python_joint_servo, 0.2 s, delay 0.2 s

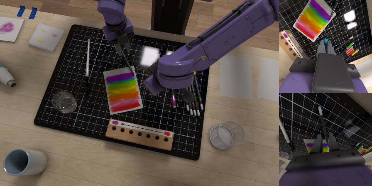R joints 140 40 42 132 -58 -60 50, 396 -130 816, 13 11 -99, -63 78 0, 24. L joints 123 12 50 74 -4 -83 -62, 531 10 878, -19 -28 -94, -83 56 0, 11. Torso joints 601. Base. Camera 791 46 1499, -33 -10 -94, -24 97 -2
right.servo_j([2.437, 0.704, 0.726, 2.296, -1.005, -1.046, 0.872])
right.gripper.move(0.024)
left.servo_j([2.140, 0.201, 0.873, 1.300, -0.069, -1.444, -1.084])
left.gripper.move(0.011)
torso.move(0.601)
base.move(0.000, 0.000, 0.000)

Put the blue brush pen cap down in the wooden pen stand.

right.servo_j([2.418, 0.694, 0.715, 2.295, -1.037, -1.023, 0.879])
left.servo_j([2.141, 0.199, 0.872, 1.297, -0.069, -1.444, -1.083])
left.gripper.move(0.000)
